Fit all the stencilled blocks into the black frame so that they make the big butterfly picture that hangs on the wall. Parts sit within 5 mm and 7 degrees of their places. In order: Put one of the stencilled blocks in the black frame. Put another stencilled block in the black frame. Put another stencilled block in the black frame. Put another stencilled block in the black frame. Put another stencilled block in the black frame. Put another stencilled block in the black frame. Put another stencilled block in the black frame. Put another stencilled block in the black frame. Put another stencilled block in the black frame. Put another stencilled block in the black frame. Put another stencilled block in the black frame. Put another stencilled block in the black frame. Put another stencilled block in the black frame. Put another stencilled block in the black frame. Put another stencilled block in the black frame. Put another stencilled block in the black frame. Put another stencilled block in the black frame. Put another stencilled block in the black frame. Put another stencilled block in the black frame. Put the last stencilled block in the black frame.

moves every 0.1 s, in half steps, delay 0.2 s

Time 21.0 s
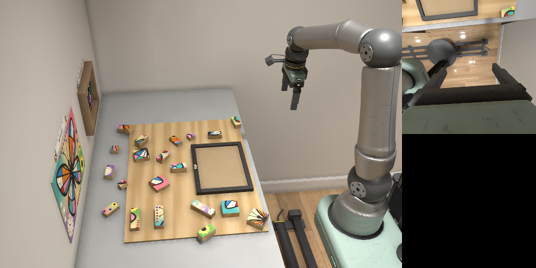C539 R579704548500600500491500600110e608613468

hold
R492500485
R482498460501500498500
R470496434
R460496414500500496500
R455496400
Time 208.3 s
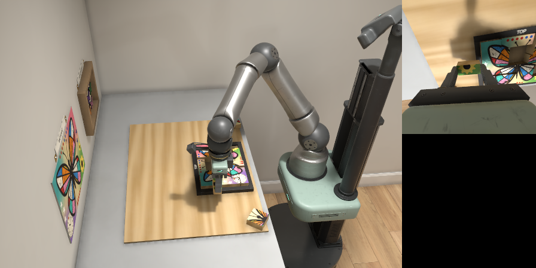C539 R515746489500600500484500599054e557671570

R519500576501432498500e508530584
R520500578501432498500e508538584
R521500581500430500500e511544588
R521500586502430501500e515552592
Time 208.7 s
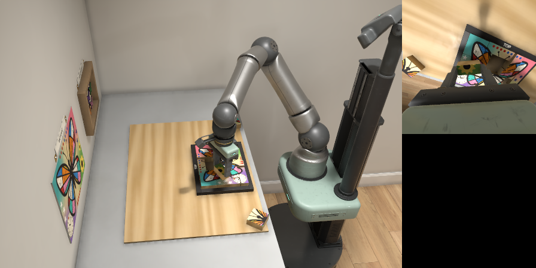C539 R520746506500600500437500577054e559677589

R524500594503430499500e522558593
R526502602501432498500e531568597
R529506610501434498500e541578600
R528514611503440499500e547580592
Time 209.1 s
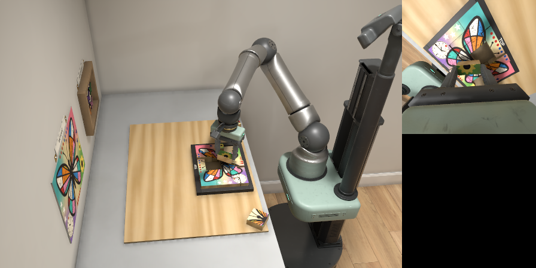C539 R525746526500600500406500534054e565690610

R522524588503456499500e538568567
R515530556500470500500
R507526528
R502516510501496498500
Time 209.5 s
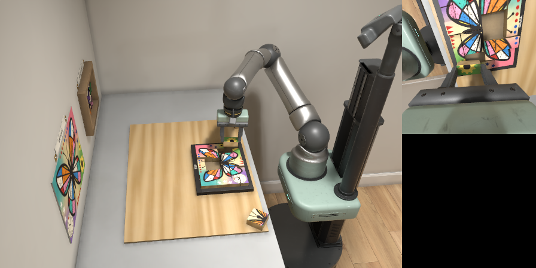C539 R530750546500600500400500495054e573706626

R500508500
hold
hold
hold
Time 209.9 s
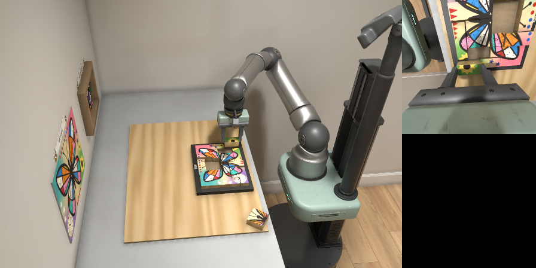C539 R531753549500600500400500491054e574707627

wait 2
R500504500
R498506499
R498510499
R500510500
R500510500
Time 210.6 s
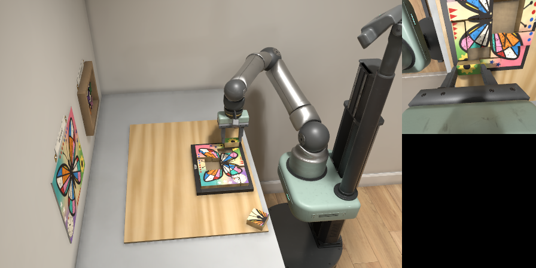C539 R531754549500600500400500491054e573708627

R500512500
R500512500
R500510500
R501508503
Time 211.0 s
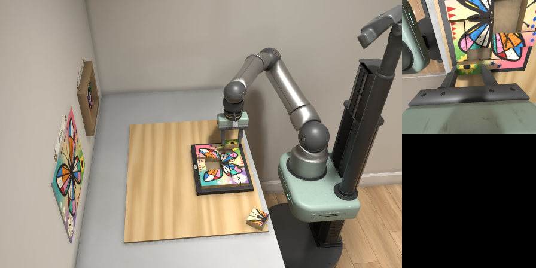C539 R531757549500600500400500491054e573709628

R501506503
hold
R500502500
hold
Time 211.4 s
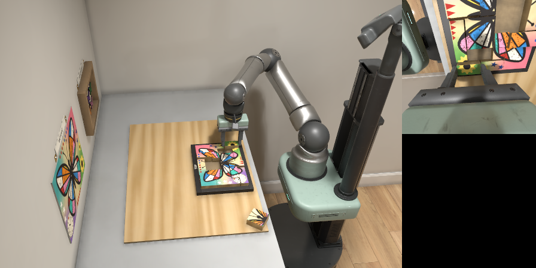C539 R531758549500600500400500491054e574709628

hold
R500500500500500500510
R500500500500500500508
hold
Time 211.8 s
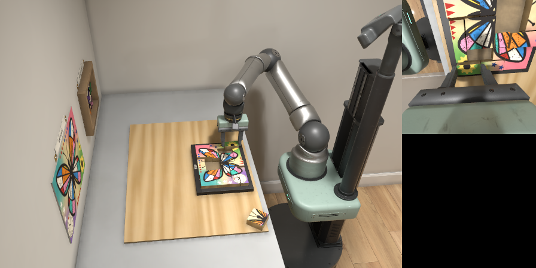C539 R531759549500600500400500491064e574709628

hold
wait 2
R500488500
R502476496500502500506
R505466476500504500500
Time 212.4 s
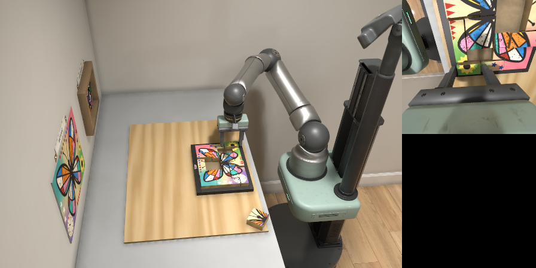C539 R531758549500600500400500491062e574709628

R509460449500508500500e475462468
R513470418500514500500e459448447
R519484396500518500500e450438429
R521494383500520500500e450434416
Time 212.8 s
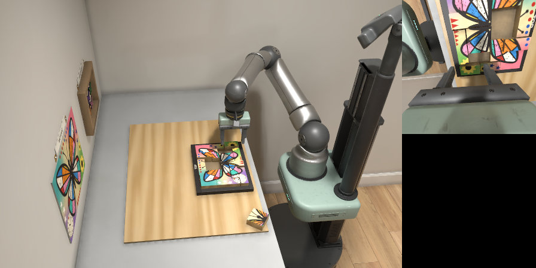C539 R532751541500600500400500496068e569700620

R522498382500524500500e454434407
R521500383500528500500e462436399
R521500383497530501500e469438394
R522500382497530501500e475444390
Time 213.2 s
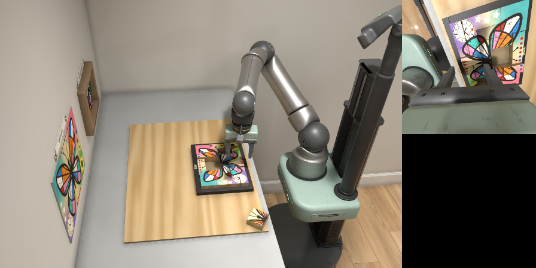C539 R537749516500600501401500513068e559685600

R520500381498530499500e482450385
R520500381498528499500e488458383
R519500383499524502500e488468383
R520506385499522502500e486482387
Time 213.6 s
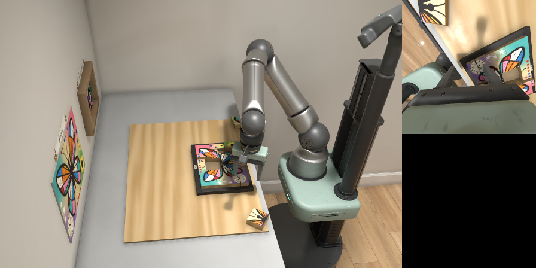C539 R541749490500600501406500535068e555674574

R520512390498518499500e485494393
R515518414498512499500e485502417
R507524444497508501500e487508445
R502522472
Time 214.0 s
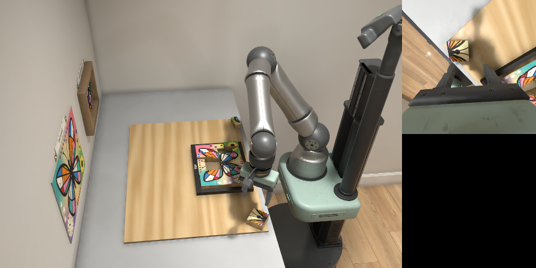C539 R546751466500600501413500549068e551672551

R500514491
R498506499500500500500
R500502500
hold
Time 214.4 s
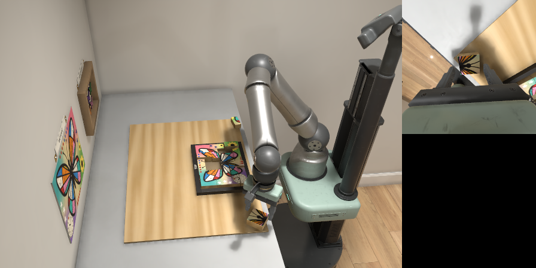C539 R547755460500600500414500551068e550673548

hold
hold
R500508500
R500516500500498500500
R500518500
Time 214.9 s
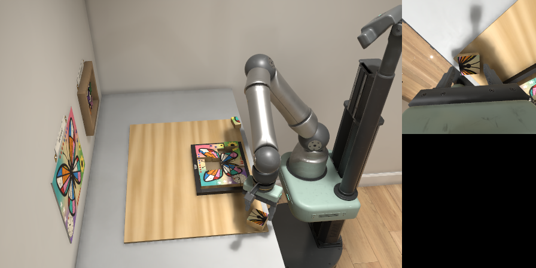C539 R547755460500600500414500551068e550673547

R500518500
R500514500
R500508500
hold
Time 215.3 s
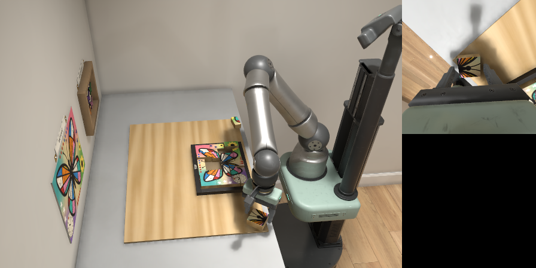C539 R547759460500600500413500550068e549674546

hold
R500500500500500500480
hold
hold
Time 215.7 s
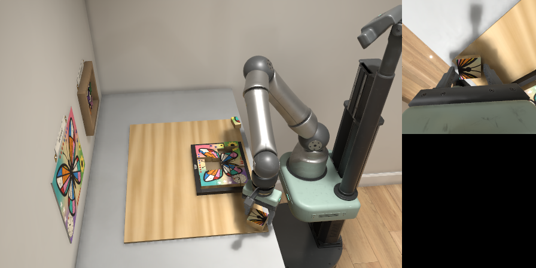C539 R547760460500600500414500550068e549674546

hold
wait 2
R499492502
R499480502
R496458509500496500500
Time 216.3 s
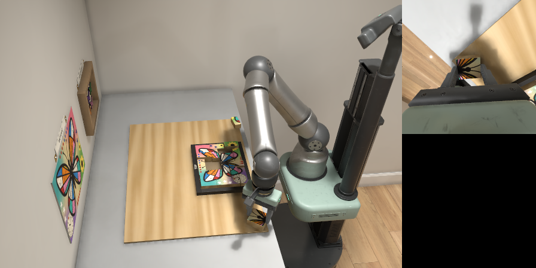C539 R547759460500600500413500550054e549674547

R488438521500490500500e510490534
R471438550500484500500e506496561
R455450578500478500500e506504583
R447470596500474500500e501516594
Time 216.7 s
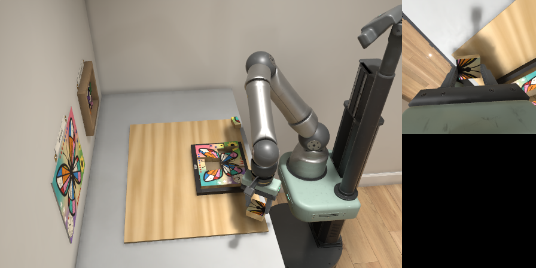C539 R545749464500600500411500545054e551672551

R445490600503470499500e494528595
R443500604503466499500e492536594
R443500604500464500500e495540593
R441500603500466500500e499542589
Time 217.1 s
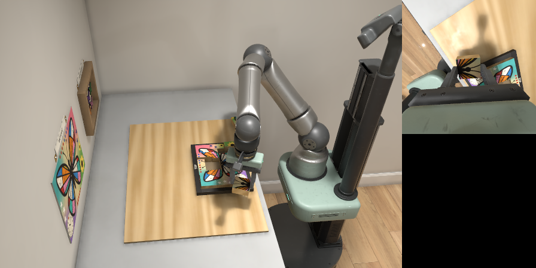C539 R531744488500600500402500522054e551678576

R442502601502470501500e505544582
R443506599502474501500e508544575
R448510595502478501500e510542567
R460518574502486501500
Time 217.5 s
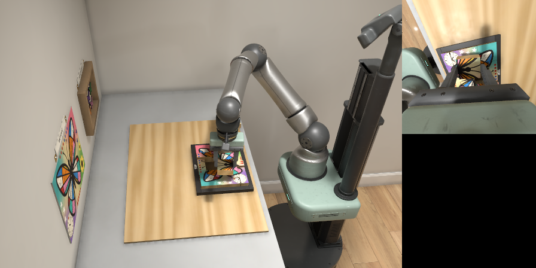C539 R519744510500600500400500499054e552687595

R473524547502492501500
R487520523500496500500
R495514506
R500506500
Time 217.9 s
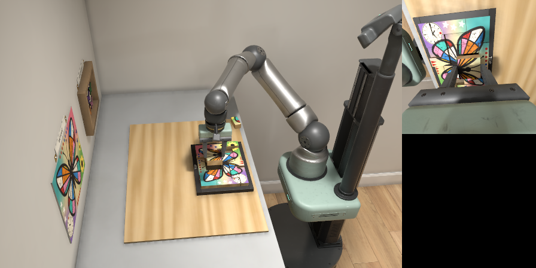C539 R512748522500600500400500491054e553693603

hold
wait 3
R500502500
R499504497
R499506497
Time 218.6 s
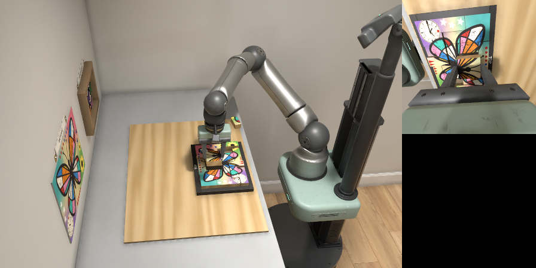C539 R512749522500600500400500491054e553693603

R500508500
R500510500
R500512500
R500510500
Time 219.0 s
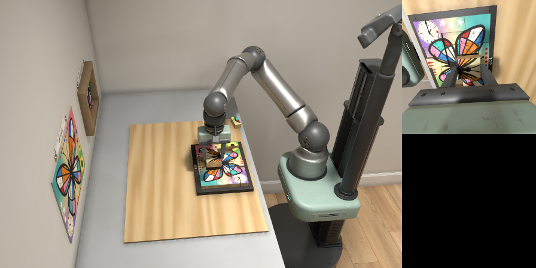C539 R512751522500600500400500491054e552694603

R499506502
R499504502
R501506503
R501508503
